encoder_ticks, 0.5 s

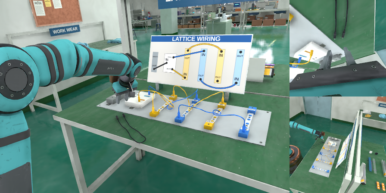R joints 1 9 98 30 58 -70, 807 80 99, 28 42 -86, -83 56 0, 38. Camera -28 -393 503, 85 36 -39, 35 -93 -9
2061,2156,3162,2389,2713,1253,38

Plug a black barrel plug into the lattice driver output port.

2066,2120,3302,2648,2469,1169,41
